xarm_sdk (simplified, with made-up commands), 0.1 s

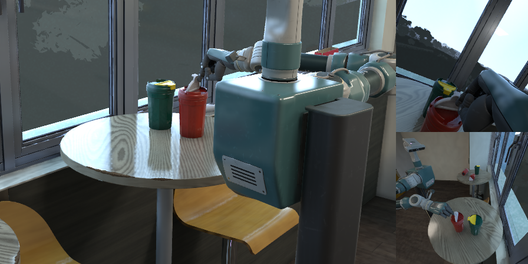R 595 -332 1232, 59 17 -79, 80 -7 59, 0, tips 21 44 80, 17 47 124, 6 44 75, -10 40 66, -23 39 60. Camera -730 986 1655, 68 -67 -30, -70 -72 3
arm.set_servo_cartesian([594.9, -332.3, 1232.2, 143.1, -10.5, 92.7])
arm.set_gripper_position(0)
arm.move_thumb(20.7, 44.0, 80.5)
arm.move_index(17.4, 46.6, 124.1)
arm.move_middle(6.0, 43.7, 74.5)
arm.move_ring(-9.8, 40.4, 66.2)
arm.move_little(-22.6, 38.9, 60.1)

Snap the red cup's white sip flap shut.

arm.set_servo_cartesian([621.3, -322.9, 1234.4, 146.6, -9.2, 92.1])
arm.move_thumb(21.5, 44.1, 81.1)
arm.move_index(17.0, 48.1, 124.9)
arm.move_ring(-9.8, 40.4, 66.1)
arm.move_little(-22.5, 38.8, 60.6)
